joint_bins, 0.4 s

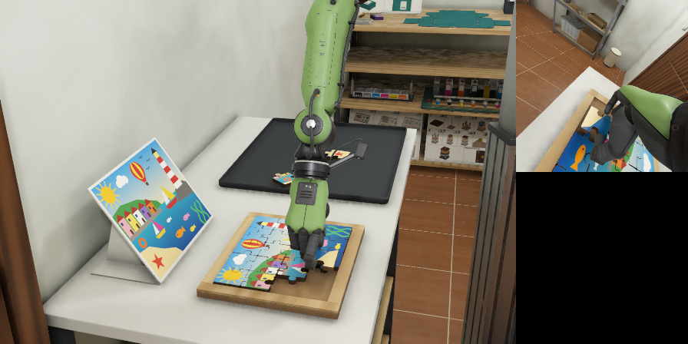R joints -58 73 78 2 93, 209 -592 52, -9 7 -99, 92 -37 -11, 27, tips 16 18 107, 17 77 108, 7 45 62, -10 43 56. Torso joints 854. Base. Camera 1120 -750 623, -91 6 -40, 8 100 -3

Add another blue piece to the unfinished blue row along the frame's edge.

133 122 126 129 122 34 128 128 128 128 128 128 128 128 128 128 128 128 128 128 128 128
